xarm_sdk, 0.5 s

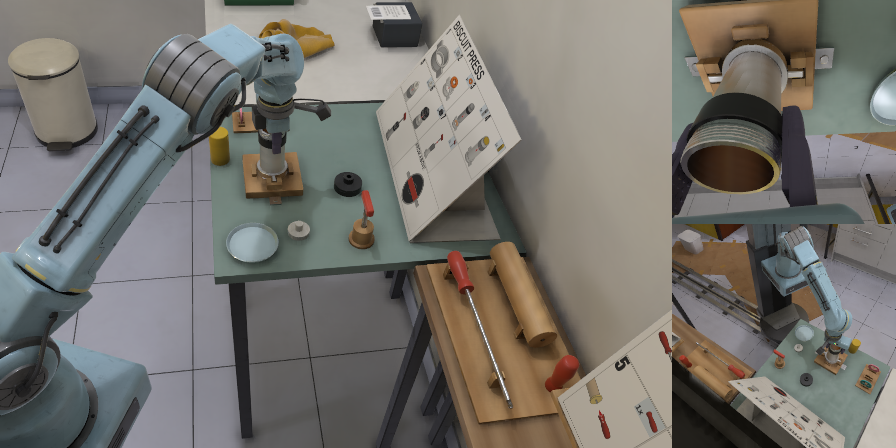R 662 -154 913, 0 -1 -100, -84 -55 1, 57. Base. Camera -205 -443 1690, 67 11 -74, 26 -96 8
arm.set_servo_cartesian([662.4, -153.9, 912.7, 179.6, -0.4, -56.8])
arm.set_gripper_position(670)
base.move(0.0, 0.0, 0.0)

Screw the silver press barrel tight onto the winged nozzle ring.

arm.set_servo_cartesian([658.7, -140.6, 912.7, 179.9, -0.7, -85.2])
arm.set_gripper_position(531)
base.move(-0.2, -0.1, 0.0)
